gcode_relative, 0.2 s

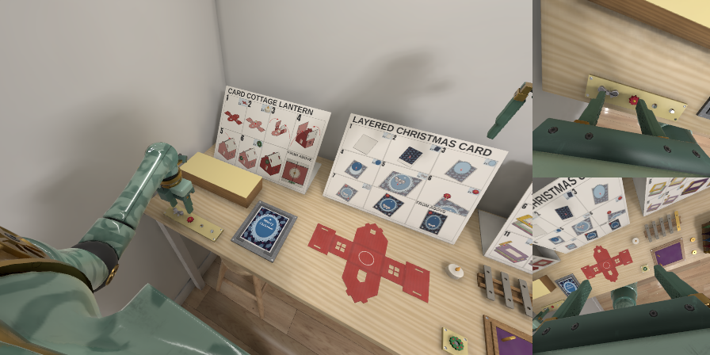R 604 -215 418, 0 0 -100, -17 -99 0, 110. L 377 501 54, -1 0 -100, 8 -100 0, 54. Base. Head 29 46. Camera 106 39 659, 61 33 -72, 48 -88 0

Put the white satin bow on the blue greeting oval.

T2 G91 G1 X-3.9 Y18.2 Z-5.5 A-0.1 B0.1 C-3.2 S53.8
